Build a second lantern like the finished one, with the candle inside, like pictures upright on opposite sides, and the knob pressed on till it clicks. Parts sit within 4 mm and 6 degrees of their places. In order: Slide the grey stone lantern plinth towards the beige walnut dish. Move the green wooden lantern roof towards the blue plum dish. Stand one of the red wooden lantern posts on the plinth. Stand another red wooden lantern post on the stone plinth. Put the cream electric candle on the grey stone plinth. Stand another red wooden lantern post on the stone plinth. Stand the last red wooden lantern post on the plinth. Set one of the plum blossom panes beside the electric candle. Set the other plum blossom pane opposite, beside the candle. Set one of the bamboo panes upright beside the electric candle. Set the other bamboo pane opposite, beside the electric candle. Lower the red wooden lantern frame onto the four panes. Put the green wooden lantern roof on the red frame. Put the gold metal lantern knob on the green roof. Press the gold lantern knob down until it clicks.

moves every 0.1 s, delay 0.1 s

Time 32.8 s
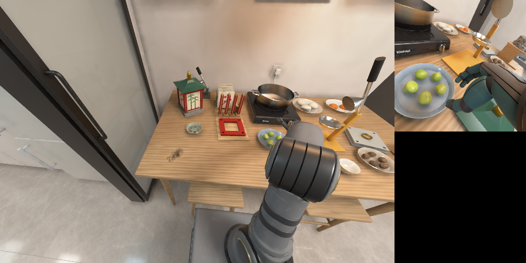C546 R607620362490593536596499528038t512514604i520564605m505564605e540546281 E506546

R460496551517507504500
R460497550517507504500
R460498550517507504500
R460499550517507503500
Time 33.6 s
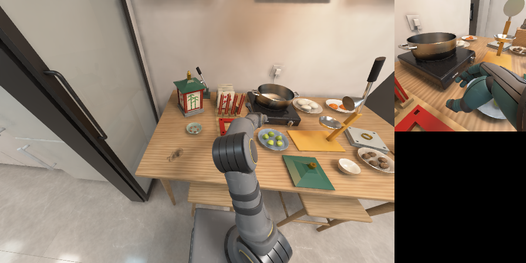C546 R578618399492569572599500511038t512514604i520564605m505564605e518561298 E506546

R462523548517507501500
R463525547516506501500
R469525545513505501500
R478524541510504500500
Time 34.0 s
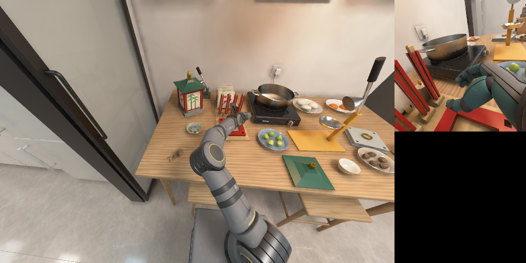C546 R565625416498553584600500503038t512514604i520564605m505564605e504584307 E506546

R488519531
R495513521503501500500
R499506510
hold
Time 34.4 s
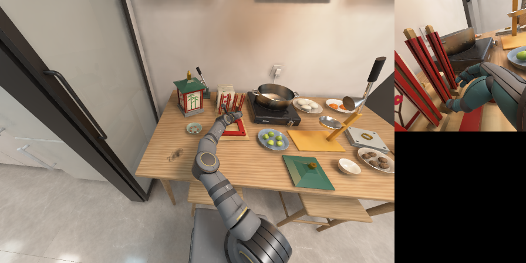C546 R559632428501546589600500499038t512514604i520564605m505564605e505603313 E506546

hold
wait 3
R501499500
R502499500
hold
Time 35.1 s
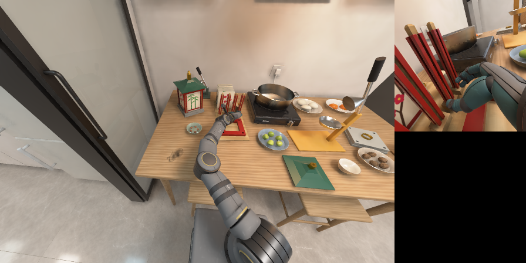C546 R559632430501545589600500499038t512514604i520564605m505564605e506604313 E506546

hold
hold
R501502504t500504500i500497500m501497500
R501504509i499498500m500499500
R501508516t501509499i499496499m500496499
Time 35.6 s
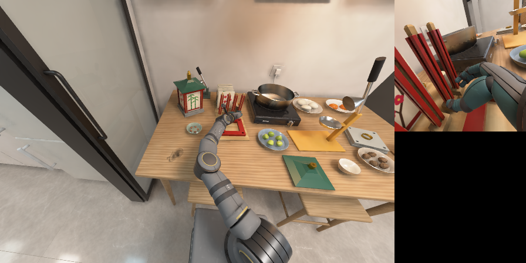C546 R559632430501545589600500499037t513514604i520564605m505564605e507604314 E506546

R500509519t500501500i500499500m500499500
R500509517t500507499i500496499m500496499
R501506512t500498501i500500501m500499501
R501503507
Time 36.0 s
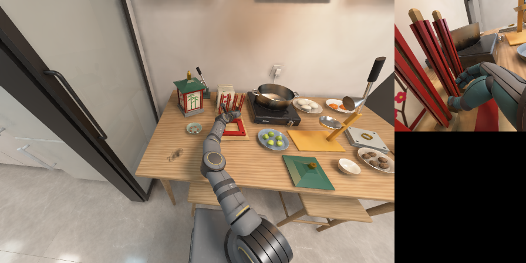C546 R559636436501546589600500499028t513520604i520561605m505561605e514609317 E506546

hold
Rm500502500
R501500500t500499500
hold
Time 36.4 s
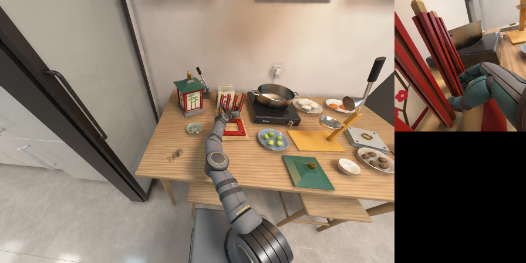C546 R559636437501546589600500499029t513519605i520561606m505559605e516611318 E506546

hold
Rm501502500
Rt500504499i500495499m500498500
Rt500506499i500493499m500496500
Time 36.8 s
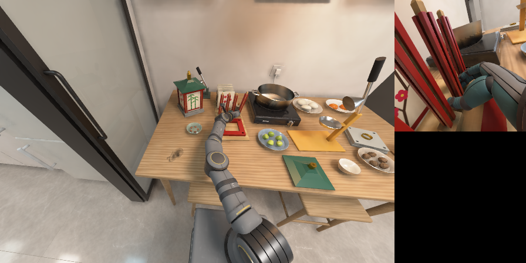C546 R559636437501546589600500499030t513518605i520561606m505560605e516611318 E506546

Rt500505500i500494500
Rt500503500i500496500m500495500
Rt500503500i500496500m500495500
Rt500503500i500495500m500495500
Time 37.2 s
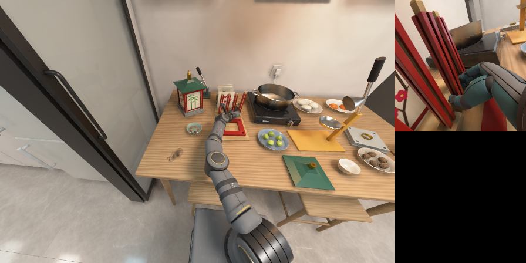C546 R559636437501546589600500499019t513523604i520554605m505556605e516611318 E506546

Rt500503500i500495500m500495500
Rt499500500i500499500m500499500
Rt501515495i499493497m500494497
Rt503529487i498487494m499488493
